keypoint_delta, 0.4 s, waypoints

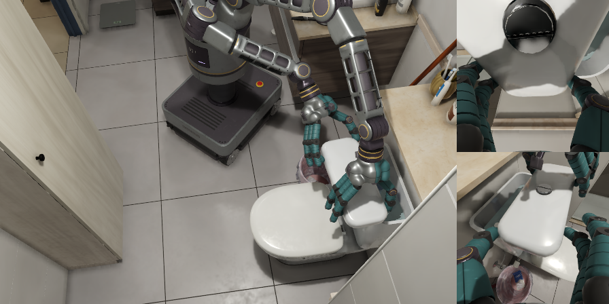R 382 1442 858, 44 55 -71, -85 0 -53, 156, tips 0 -98 232, 37 125 232, 0 87 235, -37 125 232. L 445 1447 587, 4 89 -46, 100 0 8, 155, tips 0 96 233, 37 -124 232, 0 -87 236, -37 -124 232. Camera 2260, -4 86 51, 100 5 0

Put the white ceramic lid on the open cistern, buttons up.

R563500510492494491517492503t500527502m500459499 L558498508485497494515499500t500478502i500500500m500534500r500499500
